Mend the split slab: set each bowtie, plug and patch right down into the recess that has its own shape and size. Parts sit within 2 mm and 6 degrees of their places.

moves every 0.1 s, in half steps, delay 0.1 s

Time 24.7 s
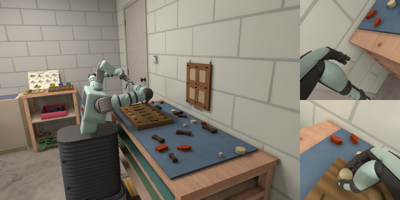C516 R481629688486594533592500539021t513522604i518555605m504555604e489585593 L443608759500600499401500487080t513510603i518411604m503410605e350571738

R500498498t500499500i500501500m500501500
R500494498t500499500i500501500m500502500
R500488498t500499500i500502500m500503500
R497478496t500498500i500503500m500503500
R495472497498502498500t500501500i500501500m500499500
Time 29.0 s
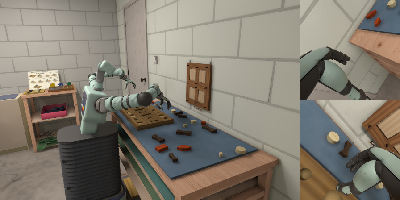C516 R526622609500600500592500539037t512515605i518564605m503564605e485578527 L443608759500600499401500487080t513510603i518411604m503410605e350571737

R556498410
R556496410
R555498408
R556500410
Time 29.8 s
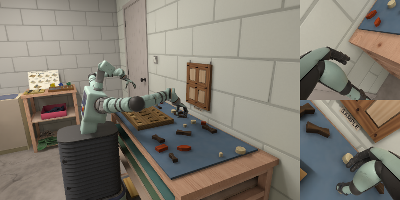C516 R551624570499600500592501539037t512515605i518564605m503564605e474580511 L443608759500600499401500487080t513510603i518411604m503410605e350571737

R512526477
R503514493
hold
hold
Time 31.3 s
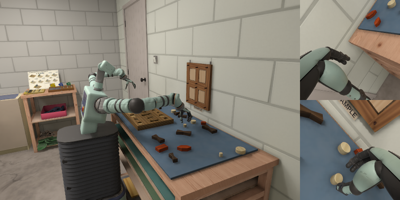C516 R556631563500600500592500539037t512515605i518564605m503564605e474583511 L443608759500600499401500487080t513510603i518411604m503410605e350571737

R498524498t500502500m500498500
R498514500t500505500i500494500m500494500
R498508498t500505500i500495500m500490500
R498502498t500505500i500495500m500495500
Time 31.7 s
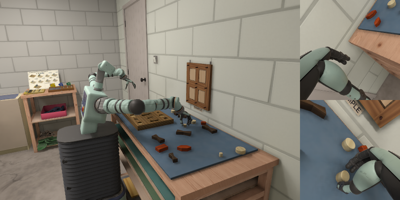C516 R556636563500600500593500538031t513518605i518561605m503561605e474584511 L443608759500600499401500487080t513510603i518411604m503410605e350571737

Rt500505500i500495500m500495500
Rt500502500i500497500m500500501
Rt500504499i500498500m500498500
Rt501509498i500495499m500497499
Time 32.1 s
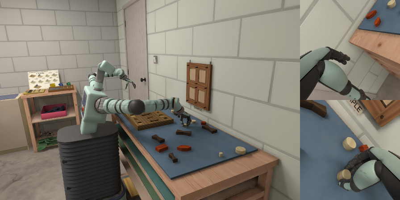C516 R556637563500600500593500538019t513523605i518555605m503554605e474584511 L443608759500600499401500487080t513510603i518411604m503410605e350571737

Rt501512496i500493497m500496498
R498494500
R498476500t501511497i500491498m500495499
R494458503
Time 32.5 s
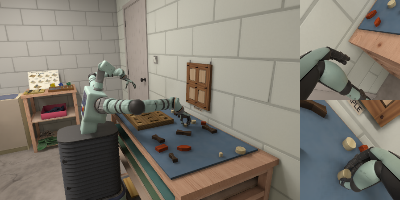C516 R556636563500600500593500538015t513526604i518555605m503553605e474584511 L443608759500600499401500487080t513510603i518411604m503410605e350571737

R481442520i499491498
R467434541m501497499
R453450560500498500500t501510497i499493498e504478511
R443474574t501509498i500494498
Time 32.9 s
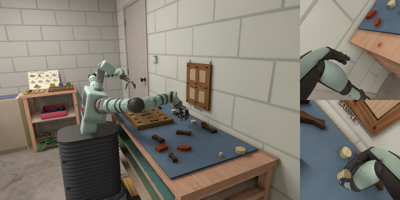C516 R552625568501600500593500538015t513525604i518554605m503552605e474581511 L443608759500600499401500487080t513510603i518411604m503410605e350571737

R440488579t501508498m500498499
R438494579
R438498577i499495499
R438498579
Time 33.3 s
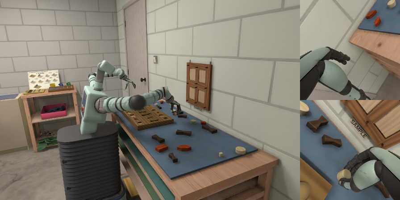C516 R539622585501600499592499538016t513525604i518554605m504552605e476579514 L443608759500600499401500487080t513510603i518411604m503410605e350571737

R440498579i499494498
R440496579
R440498579
R440500577
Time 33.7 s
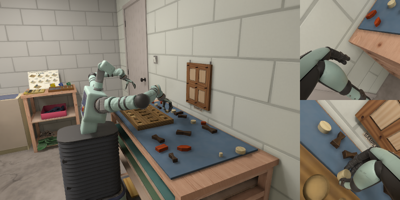C516 R526622603501600499592499538016t513525604i518554605m503552605e482579522 L443608759500600499401500487080t513510603i518411604m503410605e350571737

R444504570t501510497i500493498
R452508558t501511497m500497499
R467512539e516496540
R480514522502498502500i499492498e509500525
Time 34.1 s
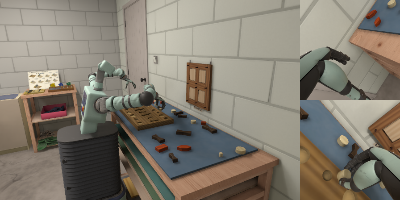C516 R514624619501600499592499538015t513525604i518554605m503552605e489579535 L443608760500600499401500487080t513510603i518411604m503410605e350571737

R489508508e504504511
Re503508504
R499498496500500500500
hold
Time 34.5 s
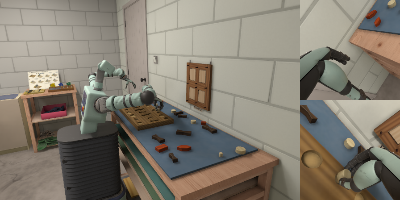C516 R512626622500600500592500539015t513525604i517554605m503552605e490578538 L443608759500600499401500487080t513510603i518411604m503410605e350571737

Rt500509498i500493498
R497500496502500498500
R495502493503500495500m500498499
R497504493t500508498i500494498
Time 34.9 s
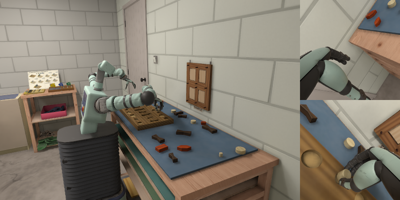C516 R512626622501600500592499539015t513525604i518554605m503552605e490579537 L443608760500600499401500487080t513510603i518411604m503410605e350571737

R499504496500500498500
R500504498t501507498i499495498
R500504498i499495499
R498504498t501508498
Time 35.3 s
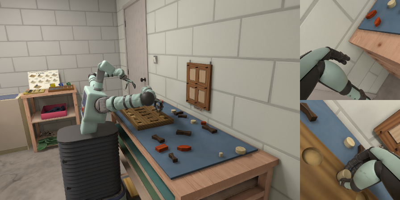C516 R512628622503600501592497539016t512525604i518554605m503552605e490580537 L443608759500600499401500487080t513510603i518411604m503410605e350571737

R498504498t501511497i500493498
R499506496i500492498m501497499
R501506496
hold
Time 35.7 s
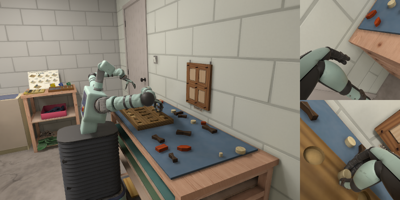C516 R511629622503600501592497539015t513525604i518554605m503552605e490580537 L443608760500600499401500487080t513510603i518411604m503410605e350571737

Ri499493498
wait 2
R500500498t500505499i500497499m500499500
R502498498t500501500i501500500m500499500
R502494498t500499500i500501500m500501500
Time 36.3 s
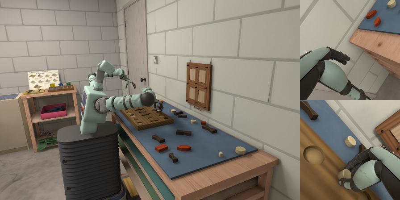C516 R512629622503600501592497539016t513524604i518554605m504552605e490581537 L443608760500600499401500487080t513510603i518411604m503410605e350571738

R502488498500502498500t500499500i500502500m500502500
R502478500t500499500i500503500m500503500
R502472502500500500500t500502500i500499500m500501500
R513478506500500502500t500500499i500501500m500501500
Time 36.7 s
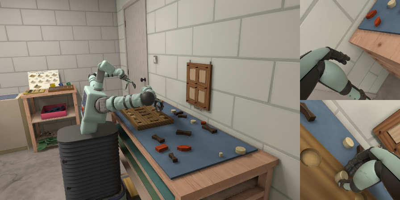C516 R512626622503600500592497538021t513522605i518557605m504554605e490580537 L443608760500600499401500487080t513510603i518411604m503410605e350571737

R524486508499500504500m500502500
R518494507t500499500m500503500
R507500503500500502500
R502506498
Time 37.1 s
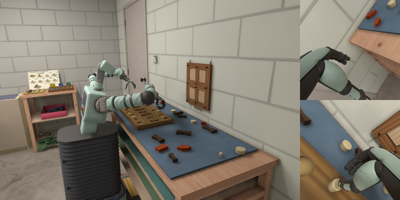C516 R516624624501600500592499538022t513522604i518557605m504556605e491579539 L443608760500600499401500487080t513510603i518411604m503410605e350571737

R499508496
R500512498
R502516498
R504520497t499500500
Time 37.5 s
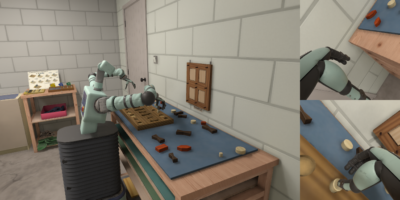C516 R516626624501600500592500538023t514521605i518557605m504557605e491580540 L443608759500600499401500487080t513510603i518411604m503410605e350571737

R506520497
R504520497t499502500
R504524497
hold
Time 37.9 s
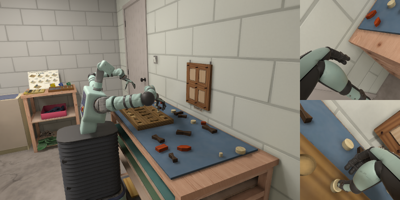C516 R516627624500600500592500538024t513520604i518557605m504557605e491581540 L443608759500600499401500487080t513510603i518411604m503410605e350571738

Rt499503500
hold
hold
R514496489t499496500i500506500m500507500
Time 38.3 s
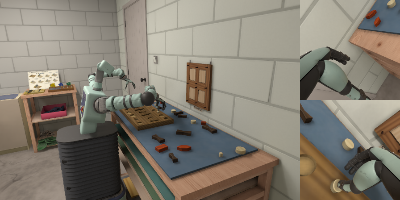C516 R516627624499600500592501538025t513520604i518557605m504557605e491581540 L443608759500600499401500487080t513510603i518411604m503410605e351571738

R526472479t499489500i500512500m500512500
R549464460t499486500i500513500m500513500
R566472440t500490500m500509500
R575484433
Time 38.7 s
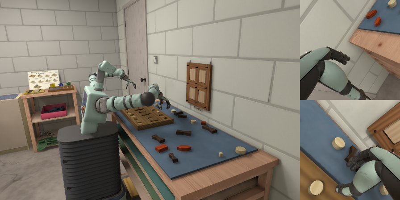C516 R526623618500600500592500538047t512510605i518569605m504569605e490580536 L444609760500600499401500487080t513510603i518411604m503410605e350571738

R580492431
R585498433
R585500435
R583498433
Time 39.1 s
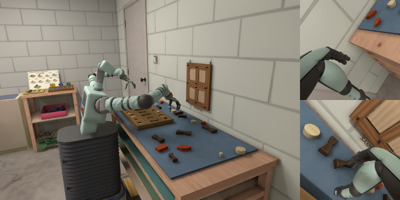C516 R544622603500600500592500538052t512507605i518571605m504572605e487582529 L443608759500600499401500487080t513510603i518411604m503410605e350571737

R583498433
R581500433
R579506436
R573514443e515514526
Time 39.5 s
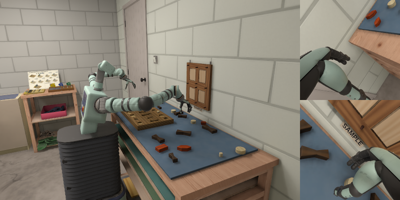C516 R563622588500600500592500539052t512507605i518571605m504572605e487585528 L443608759500600499401500487080t513510603i518411604m503410605e350571737

R562524451
R539526468
R515526485
R505514493
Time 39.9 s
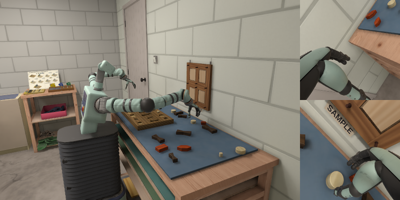C516 R574628579500600500592500538052t512507605i518571605m504572605e489588532 L443608759500600499401500487080t513510603i518411604m503410605e350571737

R500504498
hold
hold
R495512505
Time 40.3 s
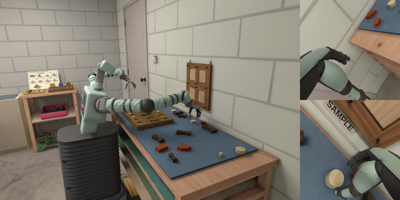C516 R575629579500600500592500538052t512507605i518571605m504572605e490590532 L443608759500600499401500487080t513510603i518411604m503410605e350571737

R495526505t500502500i500498500m500498500
R496528503t501506500i500497500
R496524501t500503500
R496516501t500507500i500495500m500493500
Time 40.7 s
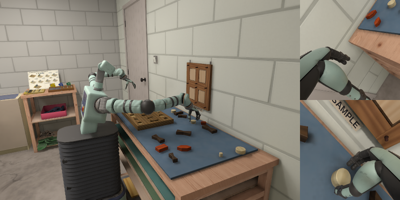C516 R574635580500600500592500538047t513510605i518569605m504570605e490592532 L443608759500600499401500487080t513510603i518411604m503410605e350571737

R498506498t500504500i500495500m500490500
R498500498t500504500i500495500m500495500
R498498498t500504500i500495500m500495500
Rt500504500i500495500
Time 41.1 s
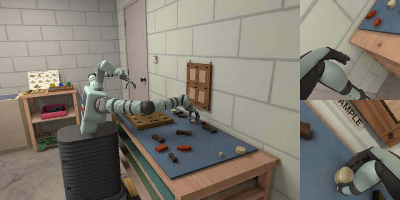C516 R574637580500600500592500538036t513514605i518564605m504563605e490593532 L443608759500600499401500487080t513510603i518411604m503410605e350571737

Rt500499500i500499500m499500500
Rt501507499i499496499m500498499
Rt501516496i499492498m500496498
R498494498t502521495i499488497m500494498
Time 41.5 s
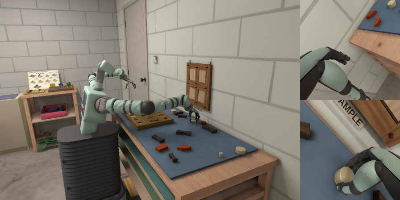C516 R574637580500600500592500538033t513516605i518561605m503561605e490593532 L443608759500600499401500487080t513510603i518411604m503410605e350571737

R498474498t501519495m500494498
R493452503t501520495i500486497m501492498
R471438520t501519495
R448436539
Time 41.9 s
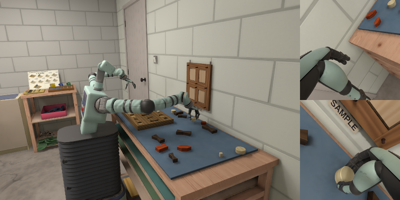C516 R573630581500600500592500538031t513517604i518561605m503561605e489591532 L443608759500600499401500487080t513510603i518411604m503410605e350571737

R433454552
R420476562t501518495i499488497
R417490567500500502500t501517496i499489498m500493499
R417496567i499490498m500494499e502482508
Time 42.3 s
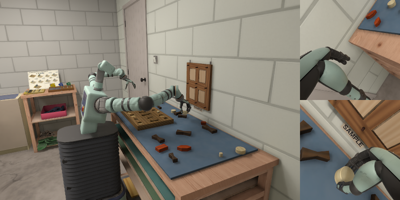C516 R558622593501600500592499538031t513517604i518560605m504561605e487585528 L443608759500600499401500487080t513510603i518411604m503410605e350571737

R415498567t501516497
R415498567t501515497i499491498
R415496567t501513497
R415496565i500492498m500495498
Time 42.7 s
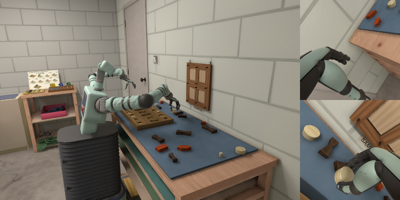C516 R540622609501600500592499538031t513517604i518561605m503561605e487581530 L443608759500600499401500487080t513510603i518411604m503410605e350571737

R415498567t500512498m500495499
R417498567
R417498565t501514497i499492498
R418498563t501515497m500495498
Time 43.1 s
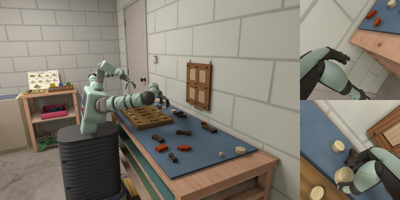C516 R521622624501600500592500538032t513516604i518560605m503561605e490579538 L443608759500600499401500487080t513510603i518411604m503410605e350571737

R424504560
R433508552
R452512536
R473514519t501516497i500491498
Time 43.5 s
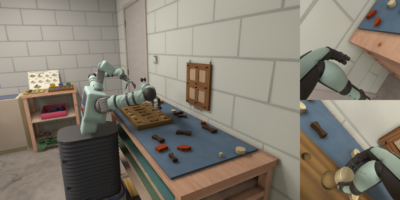C516 R506624637501600500592500538031t513516604i518560605m503560605e493576552 L443608760500600499401500487080t513510603i518411604m503410605e350571737

R489510504i500490498m501494499
hold
hold
R498496498
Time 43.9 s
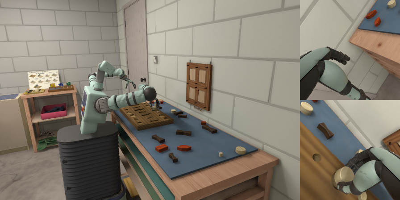C516 R504626638500600500592500538031t513517604i518560605m504561605e494577555 L443608759500600499401500487080t513510603i518411604m503410605e350571737

Rt501514497i499492498m500495498
R495502497498500498500t501513497i499493498
R493506495497500496500t501512498
R495506495t501513498
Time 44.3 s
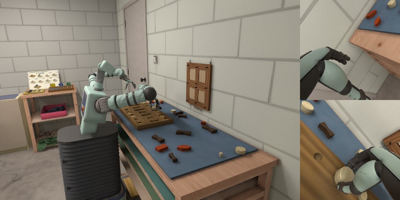C516 R503627638501600499592500538031t513516604i518560605m503561605e494577556 L443608760500600499401500487080t513510603i518411604m503410605e350571737

R497506496t501516496i500491498
R500506498t501518496i500490498m500494499
R500508498
R499510496i499490498
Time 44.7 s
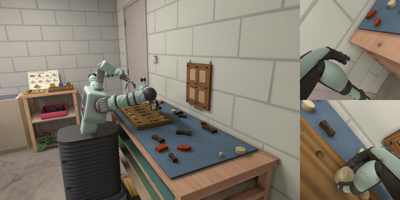C516 R503628638502600499592499538031t512517604i518560605m503561605e494578556 L443608759500600499401500487080t513510603i518411604m503410605e350571737

R499512496
R500508498t502516497
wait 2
R500502498t501508499i500495499m500497499
R500498498t499500500i500499500m500500501
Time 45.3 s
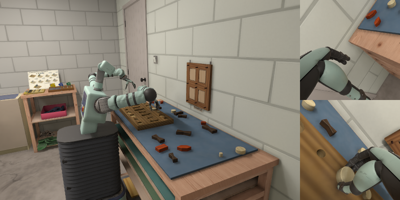C516 R503630638502600499592499538031t512517604i518560605m503561605e494578556 L443608759500600499401500487080t513510603i518411604m503410605e350571738

R499494496t500499500i500501500m500501500
R499490496t500499500i500502500m500502500
R497480496t500499500i500502500m500502500
R493472495t500501500i499500500m500500499
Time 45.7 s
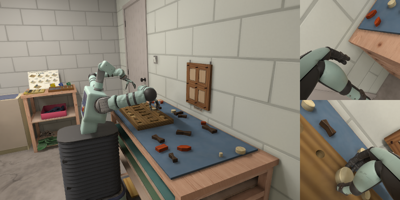C516 R503628638502600498592499538035t512514605i518562605m503562606e494578556 L443608760500600499401500487080t513510603i518411604m503410605e350571737

R478478490500500502500t500500499i500501500m500501500
R466486484503500504500t500501500
R475492487
R488500492500500502500m501501500
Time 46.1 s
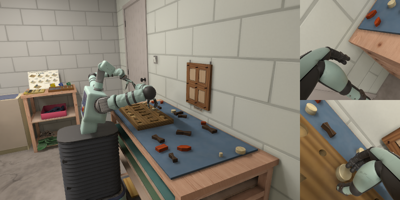C516 R498625636501600500592500538036t512515604i518563605m503563605e493575554 L443608760500600499401500487080t513510603i518411604m503410605e350571737

R495506497
R500510498
R500512498
R499516496
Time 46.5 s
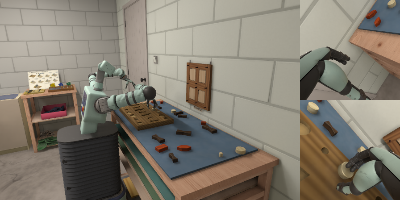C516 R498626636500600500592500538035t512515605i518563605m504563605e493575554 L443608760500600499401500487080t513510603i518411604m503410605e350571737

R501520496
R501520496
R501522496i499501501
R501524496
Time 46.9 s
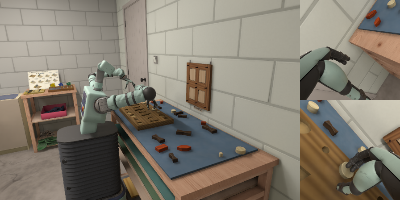C516 R498627636502600501592498538035t512515605i518563605m504563604e493576554 L443608759500600499401500487080t513510603i518411604m503410605e350571738

Ri499502501
hold
Rm500502502
R499524496i499503502
R499520496t501497500i499506502m500506502
R502500500497498507500t501492500i499514501m500513502
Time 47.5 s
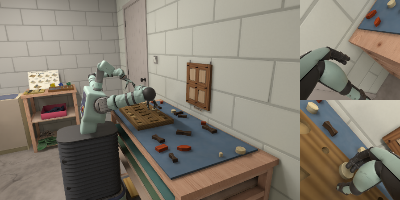C516 R498627636502600501592497538034t512515605i518562605m503562604e494577554 L443608759500600499401500487080t513510603i518411604m503410605e351571738

R507478507497494505500t500486500i499521500m500521501
R511470516496482503500t500488500i500522498m500521499
R508476523498472502500i501506499m500507499
R509484527500466500500i501497500m500498499
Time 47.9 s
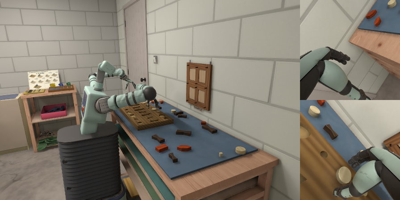C516 R500624638500600500589500545065t513504605i517582605m503581606e493576554 L444609760500600499401499487080t513510603i518411604m503410605e350571738

R512490528502466500500m500494500
R516494528502466500500i500497500
R516496530500466500500
R514498530500466500500i500499500
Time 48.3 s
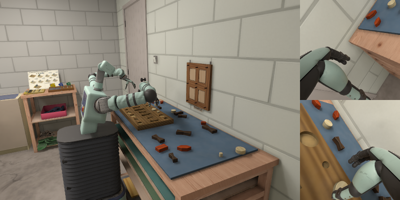C516 R502622645500600500575500566066t513500605i518579605m503579605e494580555 L443608759500600499401500487080t513510603i518411604m503410605e350571737

R514498530502466500500
R514496530502464500500
R514498528502464500500
R514498528502466500500
